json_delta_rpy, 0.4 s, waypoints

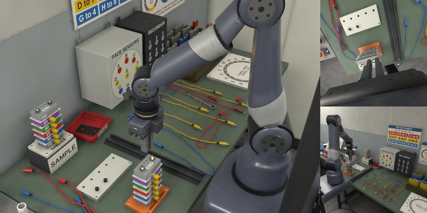R 366 140 194, 1 0 -100, 0 -100 0, 12. Base. Camera -93 826 943, 42 -69 -59, -85 -52 1

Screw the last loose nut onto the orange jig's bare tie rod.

{"arm": {"position": {"x": -19.4, "y": -0.4, "z": -12.5}, "rotation": {"roll": -0.4, "pitch": 0.4, "yaw": 14.0}, "grip": 0.00}, "base": {"forward": 0.0, "left": -0.1, "turn_left": 0.0}}
